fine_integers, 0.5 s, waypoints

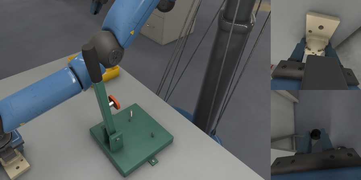R 598 -200 134, 44 1 -90, -35 -92 -19, 27. L 457 654 19, 34 -15 -93, 40 92 0, 56. Base. Camera -19 855 590, 25 -71 -66, -94 -33 1
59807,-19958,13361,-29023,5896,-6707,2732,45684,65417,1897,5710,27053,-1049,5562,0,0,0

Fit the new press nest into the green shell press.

59804,-19966,13376,-29021,5896,-6710,2386,45912,64724,4754,6382,27002,-814,4562,1,-7,-3
